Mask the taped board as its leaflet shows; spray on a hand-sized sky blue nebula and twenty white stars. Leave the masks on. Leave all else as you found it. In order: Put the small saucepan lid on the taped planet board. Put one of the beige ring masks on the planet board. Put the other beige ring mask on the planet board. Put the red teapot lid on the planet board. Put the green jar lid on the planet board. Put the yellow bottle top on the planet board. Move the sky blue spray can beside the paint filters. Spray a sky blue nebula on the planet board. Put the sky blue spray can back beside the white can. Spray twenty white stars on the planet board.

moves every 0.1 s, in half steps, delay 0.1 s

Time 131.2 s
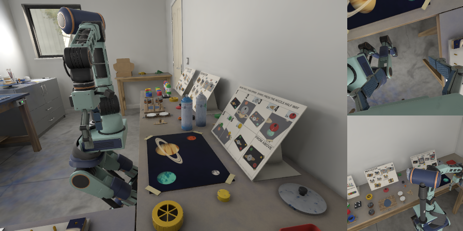C520 R425572394499600499517500402138e408476477

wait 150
B500498500
B500495500
B499490500
B498484500
B498479500
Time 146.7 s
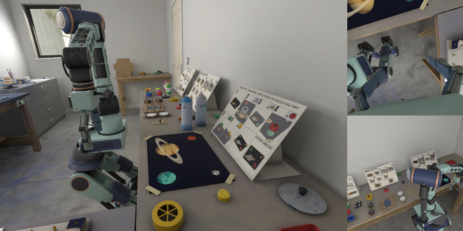C520 R426572391499600499517499402138e408476474

B498475500
B498472499
B498469499
B498466500
B497465500
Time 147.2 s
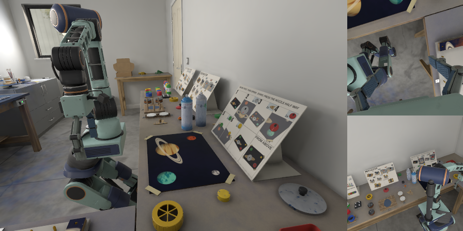C520 R427572376499600499517499402138e410476461

B497464500
B497463499
B497463499
B497465500
B498467500
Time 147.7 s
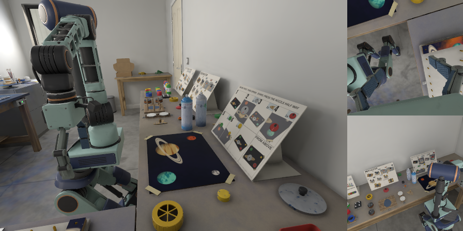C520 R428573356499600499517500401138e411476441

B498469500
B498472500
B498475500
B498480499
B499484499
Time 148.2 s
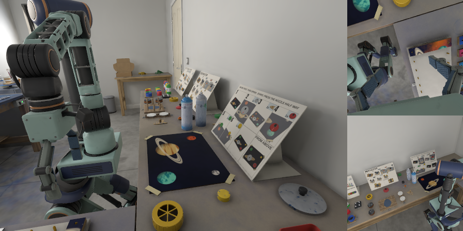C520 R430573341499600499517500401138e413476424

B499489500
B500494500
hold
hold
hold
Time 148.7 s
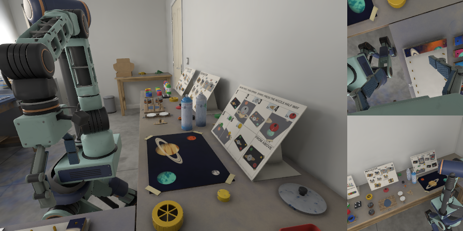C520 R430572337499600500517500401138e414476419

hold
hold
hold
hold
hold
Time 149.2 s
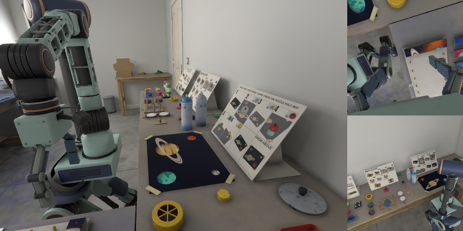C520 R430572337499600499517500401138e414476419

hold
hold
hold
hold
hold
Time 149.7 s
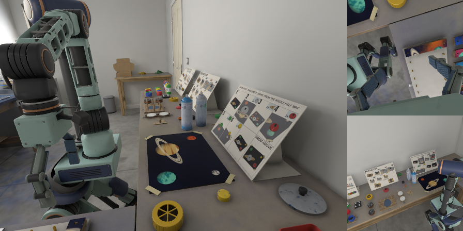C520 R430572337499600499517500401138e414476419

hold
hold
hold
hold
hold
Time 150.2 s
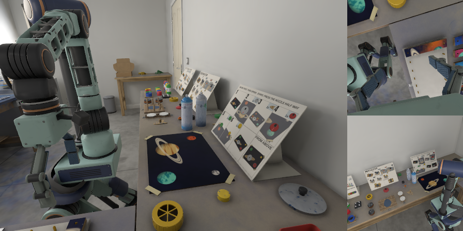C520 R430572337499600499517500401138e414476419

hold
hold
hold
hold
hold
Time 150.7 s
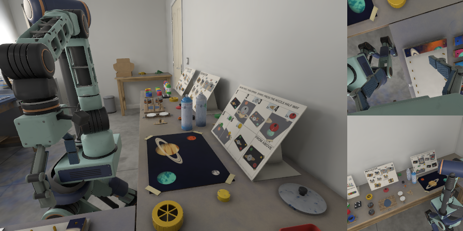C520 R430572337499600499517500401138e414476419

R508506501
R522512504500500497494
R549514504501500494500
R573510507501500494488
R596504511501500492500
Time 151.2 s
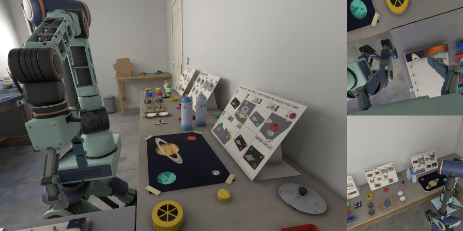C520 R438575337502600500517500401130e415476418

R602502513502500489493
R607502513502500489500
R607502513502500489493
R609502512502500489500
R606504511502500489492
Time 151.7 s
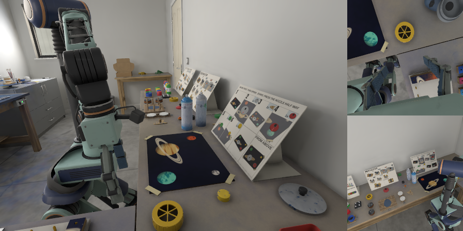C520 R466575341510599502517500401113e420476414

R606504511502500489500
R604504512502500489493
R603504511502500489500
R607504513501498487494
R606506511501500487500
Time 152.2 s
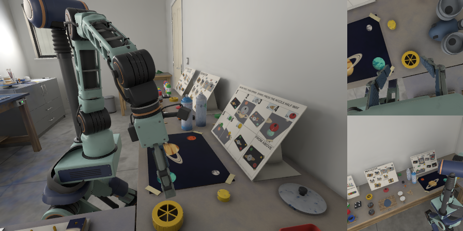C520 R495577344519598504517500401099e429478407

R606506511502500489493
R606506511502500489500
R603506511501500487493
R604506512501500487500
R606506511500500490493
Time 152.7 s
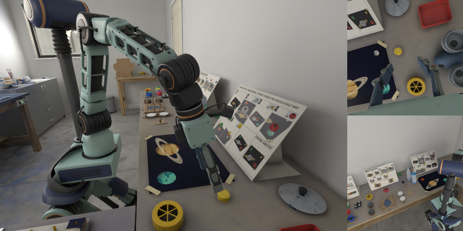C520 R524578348529596506517501402082e441483400

R607506510500500490500e546528472
R607506510501500487493
R605508509501500487500
R607508513502500489493
R606510511502500489500
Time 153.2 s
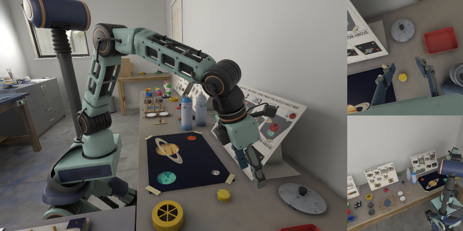C520 R554580351537593507518500402068e455491393

R603510508501500487493
R606510508501500487500
R606510511501500487495
R597514510499500488500
R582518508500500490500
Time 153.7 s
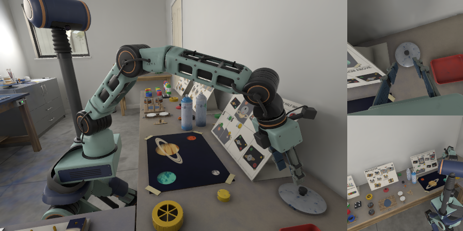C520 R582583354545589509518501402052e472506389

R554522504
R527522500501502494500
R509512499
hold
R499500498
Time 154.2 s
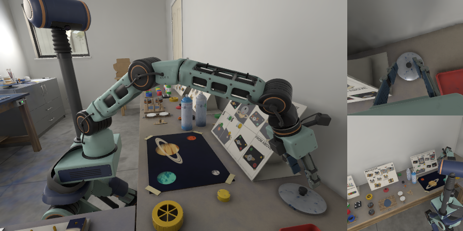C520 R592588355549587509517501402052e480516387

hold
hold
hold
hold
hold
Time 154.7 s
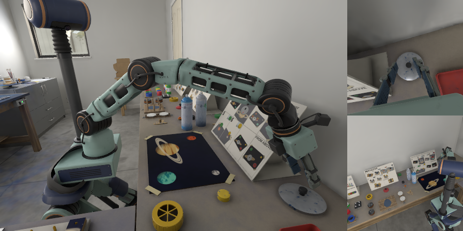C520 R592588355549587509517500401052e480515387

hold
hold
hold
hold
hold
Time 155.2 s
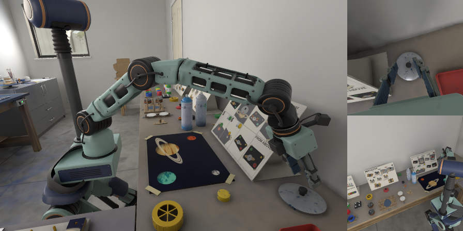C520 R592588355549587509517500401052e480515387

hold
hold
R500510497
R503520493
R502538489
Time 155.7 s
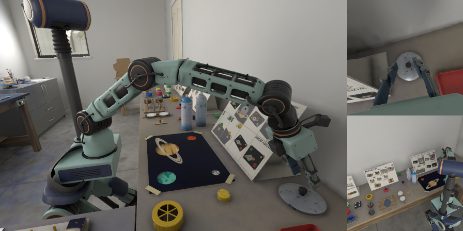C520 R592589355549587509517500402052e480516387

R502548489
R501544492
R500528497
R500512500
hold
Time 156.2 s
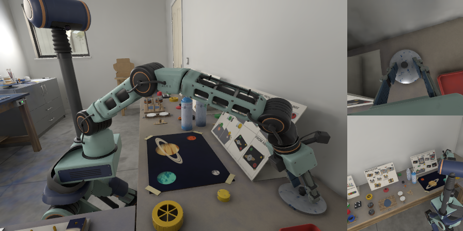C520 R593599353549587509517500402052e481520385

hold
R500500500500500500460
R500500500500500500460
R500500500500500500460
R500500500500500500465
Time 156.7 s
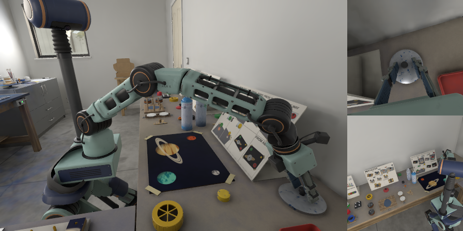C520 R593599353549586509517500402041e481520385

hold
hold
hold
hold
hold
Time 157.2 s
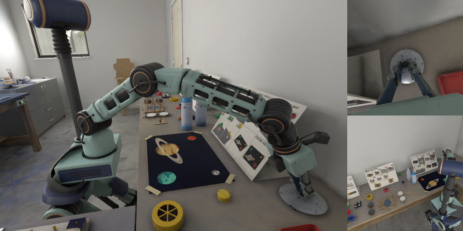C520 R593599353549586509517501402020e481520385

hold
hold
hold
hold
hold
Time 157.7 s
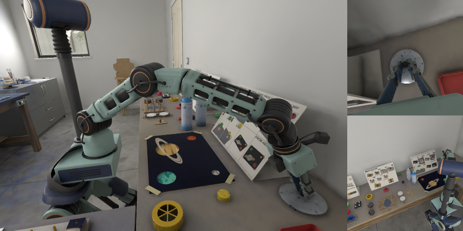C520 R593599353549586509517501402020e481520385

hold
hold
hold
hold
hold
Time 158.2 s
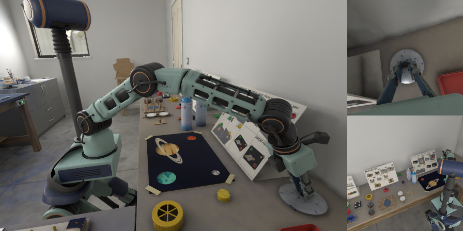C520 R593599353549586509517501402020e481520385

hold
hold
hold
hold
hold
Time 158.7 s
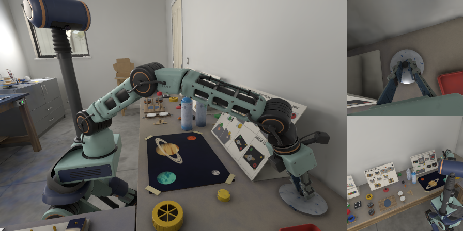C520 R593599353549586509517501402020e481520385

hold
hold
hold
hold
hold
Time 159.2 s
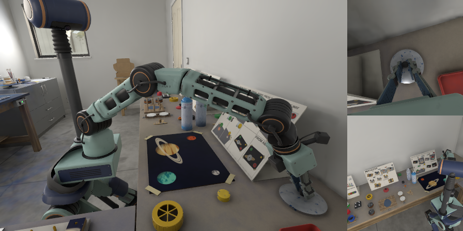C520 R593599353549586509517501402020e481520385

hold
hold
hold
hold
R500488500
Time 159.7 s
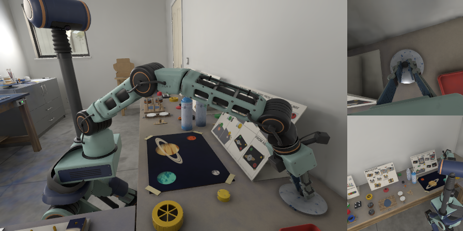C520 R593599353549586509517501402020e481520385

R497474500
R483452500498496501500
R464440498500494500500
R435450495500490500500
R409474493500484500500
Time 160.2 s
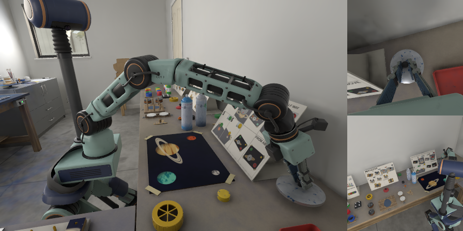C520 R587588352549586510520500402020e477514386

R398490501501480502500
R396494509501478502500
R400500524501474502500
R402500538501472502500
R409500552501470502500
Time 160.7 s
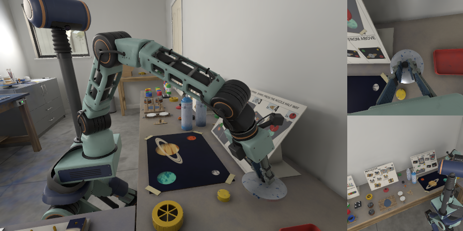C520 R560586355547586519539499408020e458498384

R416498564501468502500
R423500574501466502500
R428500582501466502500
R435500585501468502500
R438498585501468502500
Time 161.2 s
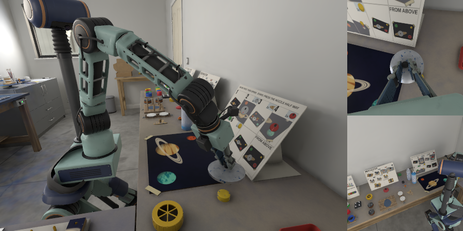C520 R538586374539587531564499423020e444487390

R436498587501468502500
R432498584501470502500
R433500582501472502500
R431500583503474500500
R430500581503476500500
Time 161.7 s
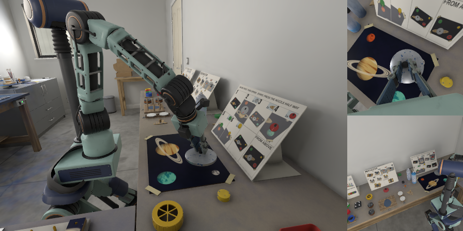C520 R520586397529587541582499443020e434481401

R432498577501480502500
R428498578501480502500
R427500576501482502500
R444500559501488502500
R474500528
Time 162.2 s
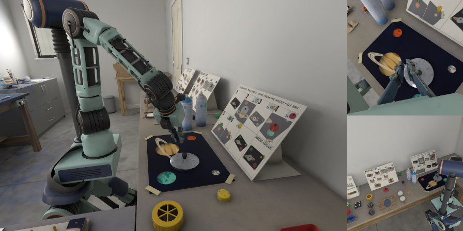C520 R501586418521587545591500458011e423476417

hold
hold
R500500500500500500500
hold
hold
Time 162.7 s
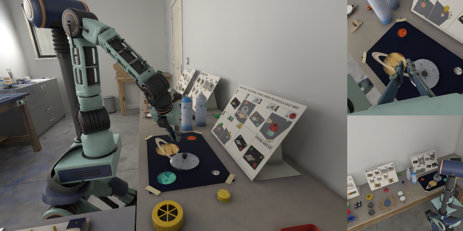C520 R499586419520587546591500459011e421476421

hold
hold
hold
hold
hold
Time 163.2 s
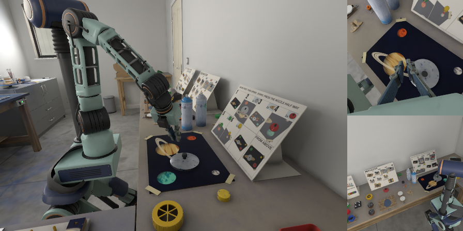C520 R500586419520587546591500459011e421476421

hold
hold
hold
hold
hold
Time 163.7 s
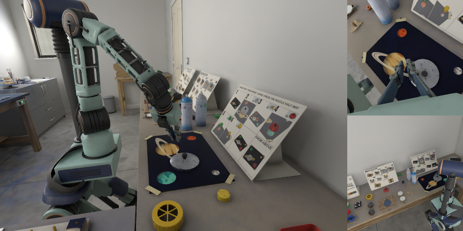C520 R500586419520587546591500459011e421476421

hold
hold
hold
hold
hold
